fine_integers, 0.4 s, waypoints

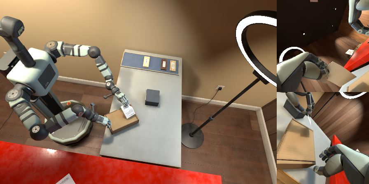R 603 -151 1007, 13 0 -99, 99 4 13, 28, tips 12 19 105, 18 59 105, 4 60 105, -10 60 102. L 690 15 1038, 73 -47 -50, -42 27 -87, 0, tips 13 -35 104, 21 -41 105, 4 -45 105, -10 -39 101. Base. Camera 850 -511 2179, -7 50 -86, 96 27 7
60255,-15133,100735,21123,21977,1423,2771,1233,1932,10467,1795,5944,10514,357,5980,10512,-1038,6012,10233,68955,1467,103770,-11379,20823,-12009,0,1291,-3477,10384,2072,-4111,10505,412,-4506,10455,-970,-3931,10107,0,0,0

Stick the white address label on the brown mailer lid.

60252,-15166,100725,21127,21981,1412,2819,1235,1891,10473,1792,5899,10522,359,5937,10521,-1043,6058,10236,66908,-3408,103575,-9455,22400,-12892,0,1390,-4898,9805,1684,-3072,10026,416,-3981,10172,-966,-3899,10091,0,4,-1
